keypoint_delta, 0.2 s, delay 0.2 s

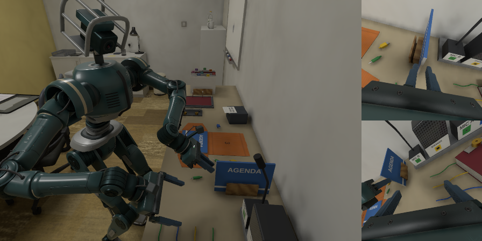R -16 521 450, 80 57 16, -9 38 -92, 110. L 103 526 616, 74 67 -7, -9 0 -100, 21. Base. Camera 1435, -1 47 88, 100 2 0

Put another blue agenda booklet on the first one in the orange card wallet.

R500500500 L533534498500500499500500499 B500500500
